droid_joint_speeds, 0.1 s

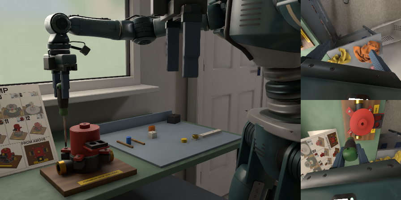R joints 79 22 -75 54 75 -93 -11, 607 -188 256, 0 0 -100, -66 75 0, 31. L joints 102 72 -90 127 100 -97 56, 345 282 365, 0 0 -100, 0 100 0, 110. Torso joints 493. Base. Camera 451 739 393, -12 -98 -17, -99 13 0

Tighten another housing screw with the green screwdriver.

[0.01, 0.03, -0.06, 0.13, -0.03, 0.02, -2.13, 0.80, 0.00, 0.00, 0.00, 0.00, 0.00, 0.00, 0.00, 0.00, 0.000, 0.000, 0.000, 0.00]
